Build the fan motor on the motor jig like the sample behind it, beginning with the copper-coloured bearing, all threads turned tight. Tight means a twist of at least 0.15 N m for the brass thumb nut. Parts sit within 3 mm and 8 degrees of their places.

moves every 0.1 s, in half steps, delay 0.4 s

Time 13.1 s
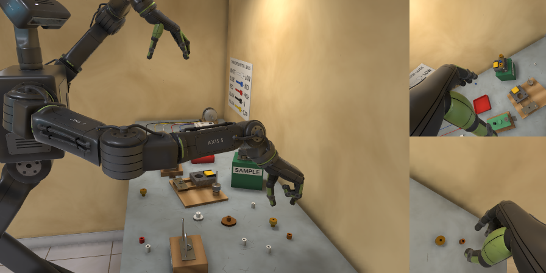C519 R552606435504600500600496508022t515519625i515569626m507544574r490540566l479539560e457555398 L468516507499600500404499470096t515512623i521394624m504394625r487393622l472396602e407489565

Rt499496502i498511503m500500501r500500501l500500501
Ri499509502m500500501
R498498499
R508502490
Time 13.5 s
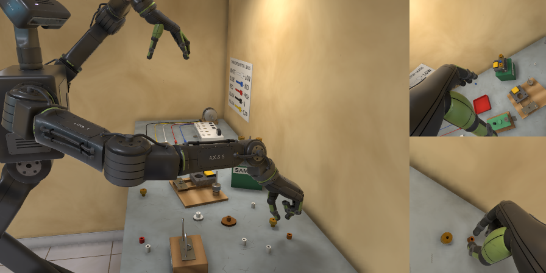C519 R553615435504600500600496508006t516529623i516558623m506544573r490540565l478540559e457560400 L468516506499600500404500471096t515512623i521394624m504394625r487393622l472396602e407489565

R516508484
R516514484
R511520488
R504524493
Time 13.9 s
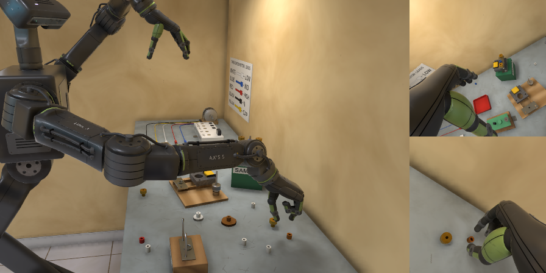C519 R553615435504600500600496508014t515526624i515567626m506544574r490540566l478540559e457560400 L467516507499600500404500471096t515512623i521394624m504394625r487393622l472396602e407489565

R501522498
R497512501
hold
hold
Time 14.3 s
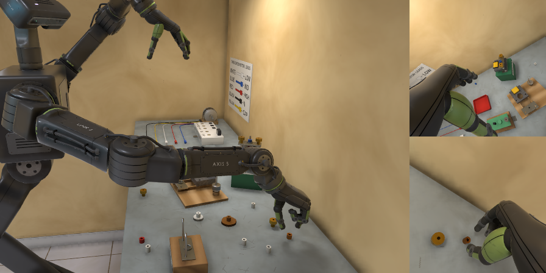C519 R557620431504600500600496508015t515526625i515567626m506544574r490540566l478540559e459562404 L468516507499600500404499471096t515512623i521394624m504394625r487393622l472396602e407489565

R496500503
R496512503
R495522504502498501500
R496516503
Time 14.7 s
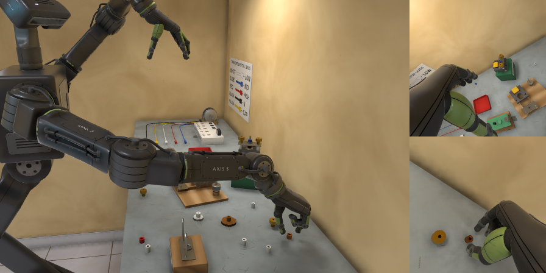C519 R557622431504600500600496508015t515526625i515567626m506544574r490540566l478540559e459563404 L468516507499600500404499471096t515512623i521394624m504394625r487393622l472396602e407489565

R497504501501500498500
hold
R496498503
Rt500507500i500495500
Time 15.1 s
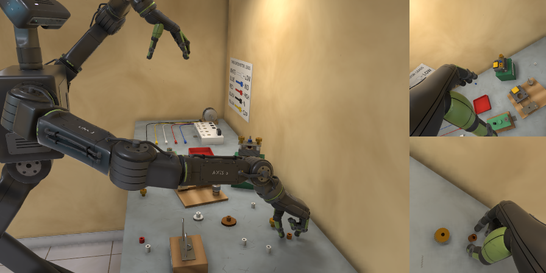C519 R556626432503600501600497509015t515526625i515567626m506544574r490540566l478540559e459565405 L468516507499600500404500471096t515512623i521394624m504394625r487393622l472396602e407489565

hold
Ri500494500
Rt500506500i500494500
Rt500506500i500494500
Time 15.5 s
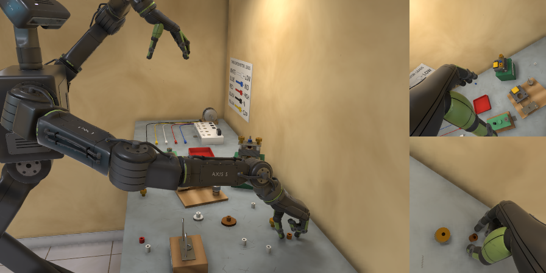C519 R557626432504600501600496509015t514525625i515567626m506544574r490540566l478540559e459565405 L467516507499600500404500471096t515512623i521394624m504394625r487393622l472396602e407489565

Ri501494500
Rt500503499i500497499
Rt501507498i501494498m500500499r500500499l501500499
Rt501508497i501493497m500500497r500500497l501500497
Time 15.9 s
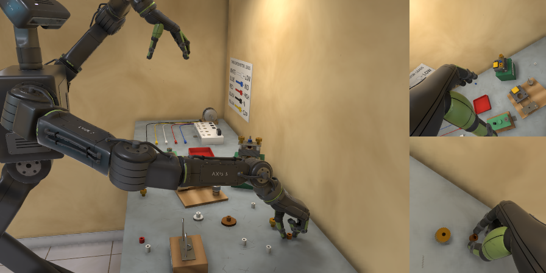C519 R557626432504600501600496509004t515532625i515560626m506544574r490540566l478540559e459565405 L467516507499600500404500471096t515512623i521394624m504394625r487393622l472396602e407489565

R497498501t501509498i501492498
Rm500500497r500500497
Rt501508498m500500497r500500497l500500498
Rm500500497l500500498
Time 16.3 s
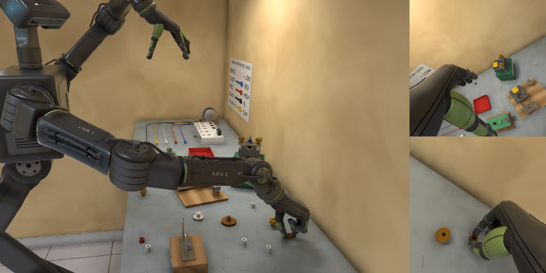C519 R557626432504600501600496509002t515534625i516558626m506544574r490540566l479540559e459565405 L468516507499600500404499471096t515512623i521394624m504394625r487393622l472396602e408489565

R496492500m500500497r500500497l500500498
R484462496500494500500
R465428490500488500500m500500497r500501498l500501498e480466445
R432422478500482500500e456462414
